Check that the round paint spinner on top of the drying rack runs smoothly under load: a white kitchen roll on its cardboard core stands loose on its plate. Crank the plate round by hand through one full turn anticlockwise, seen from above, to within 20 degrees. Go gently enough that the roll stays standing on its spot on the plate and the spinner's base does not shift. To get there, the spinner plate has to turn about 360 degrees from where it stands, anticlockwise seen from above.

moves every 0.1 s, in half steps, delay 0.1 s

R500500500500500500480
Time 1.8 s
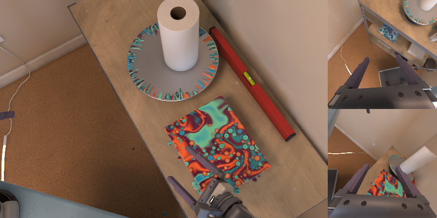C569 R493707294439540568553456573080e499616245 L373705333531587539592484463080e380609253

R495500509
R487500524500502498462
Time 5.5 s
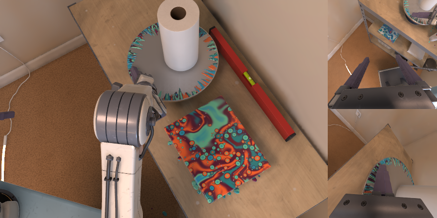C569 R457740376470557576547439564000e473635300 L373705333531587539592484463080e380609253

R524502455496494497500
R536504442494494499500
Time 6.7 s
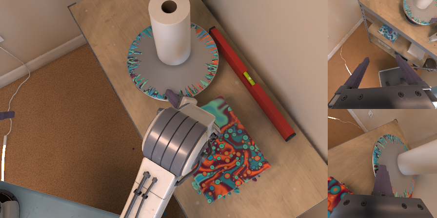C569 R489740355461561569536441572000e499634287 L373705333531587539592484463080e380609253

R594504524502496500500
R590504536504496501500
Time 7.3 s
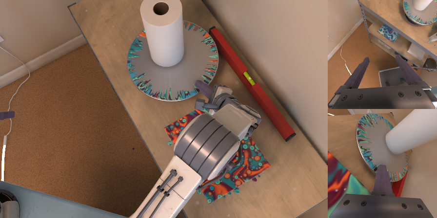C569 R511740365458558569535440572000e510644289 L373705333531587539592484463080e380609253

R552504581504500503500
R541504586504502503500
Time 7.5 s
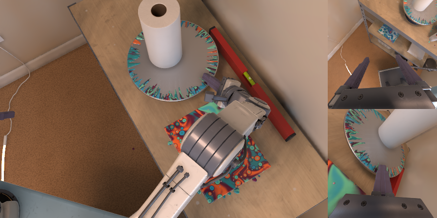C569 R516740371457557570535439571000e512649292 L373705333531587539592484463080e380609253

R530504591504502503500
R519504589504502501500
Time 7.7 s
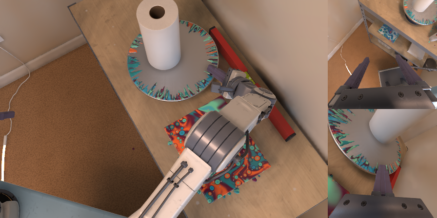C569 R520739379456556571536439570000e512655295 L373705333531587539592484463080e380609253

R509504588504504501500
R498504578504504501500
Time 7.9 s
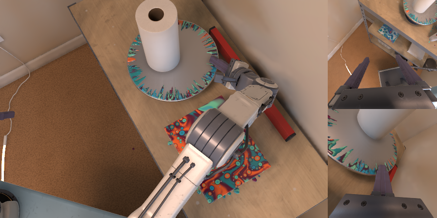C569 R521739385456555571536438570000e512658297 L373705333531587539592484463080e380609253

R493504568
R492504549502502500500
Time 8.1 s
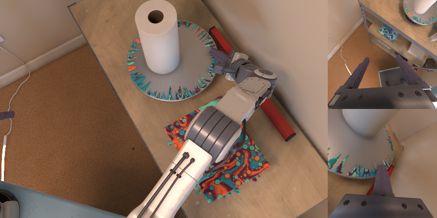C569 R521739393457553573537437568000e511664301 L373705333531587539592484463080e380609253

R494502533
R498496518500502500500
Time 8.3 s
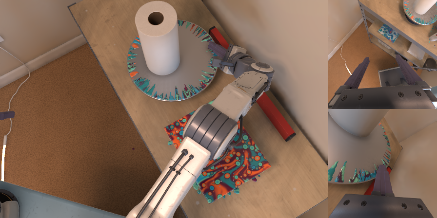C569 R520739398457553573537437568000e510666302 L373705333531587539592484463080e380609253

R501488506
R508482489
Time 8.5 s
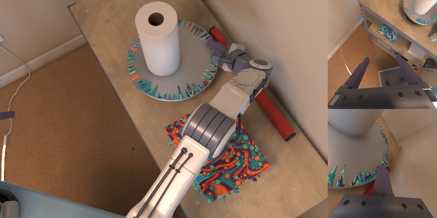C569 R519739399457553573538437568000e510666302 L373705333531587539592484463080e380609253

R510478469498500500500
R515480435496498497500
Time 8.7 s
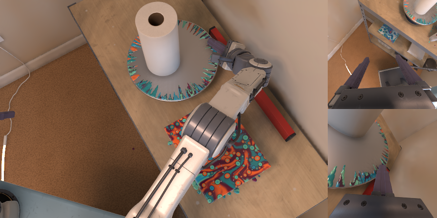C569 R520738399457553573538437568000e510665302 L373705333531587539592484463080e380609253

R512482407
R499486385494498497500
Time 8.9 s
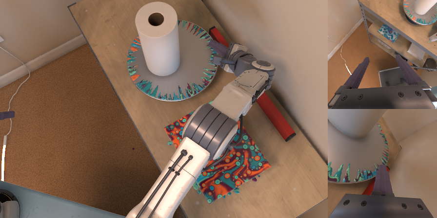C569 R521736394457554573538437568000e511661300 L373705333531587539592484463080e380609253

R482488379494498497500
R459490380492498497500
